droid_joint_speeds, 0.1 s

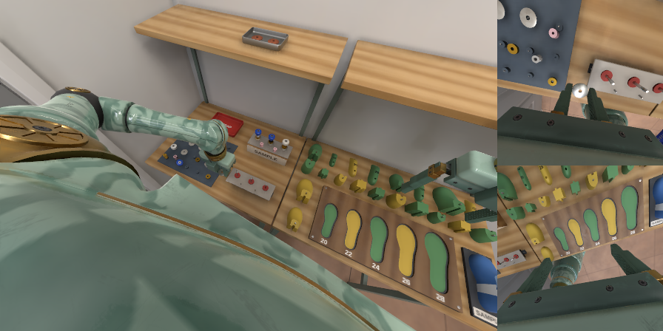R joints 97 55 -93 117 127 -108 96, 405 -242 292, 0 0 -100, 0 -100 0, 110. L joints 42 66 -76 125 80 -90 94, 295 287 76, 0 0 -100, 11 -99 0, 29. Torso joints 436. Base. Head 32 59. Camera 93 36 632, 43 27 -86, 54 -84 0

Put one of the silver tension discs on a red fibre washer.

[0.00, 0.00, 0.00, 0.01, 0.00, 0.00, 0.00, 0.00, 0.34, -0.67, -0.08, -0.02, 0.36, -0.70, 0.76, 0.82, 0.000, 0.000, 0.000, 0.00, 0.00, 0.00]
